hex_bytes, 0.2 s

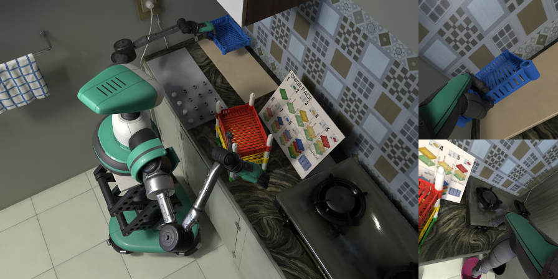R 137 1295 658, 0 100 1, 100 0 -5, 96, tips 15 -12 123, 21 106 124, 4 106 125, -13 107 122, -28 104 102. L -1 1466 1618, 29 94 17, -83 34 -45, 0, tips 15 -43 122, 24 -54 125, 6 -54 126, -10 -42 57, -22 -42 51. Base. Camera 2438, -1 84 54, 100 1 0

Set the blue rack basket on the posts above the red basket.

8008008008008008000008008008008008008008008008008008008008008008008037E07BC80E7F3803FEF7FE80580E800800800800800800800800800800800800800800800
